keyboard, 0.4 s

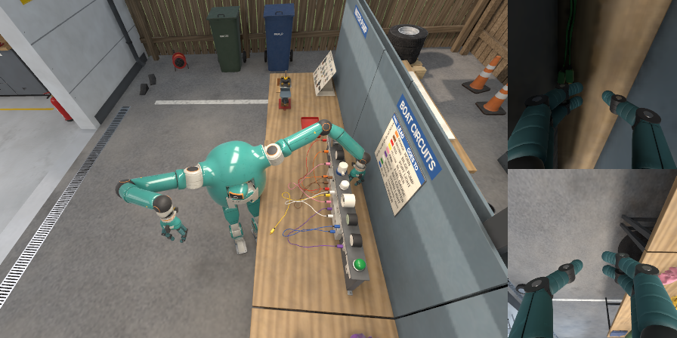R -432 1041 431, -2 97 -23, 100 2 -1, 28, tips 0 -23 145, 12 22 147, -12 22 147. L 558 1312 877, -5 99 -9, 100 5 6, 27, tips 0 23 145, 12 -22 146, -12 -22 147. Base. Camera 2197, -5 78 62, 100 7 0

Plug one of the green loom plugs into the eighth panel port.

L> a4 f25 x1
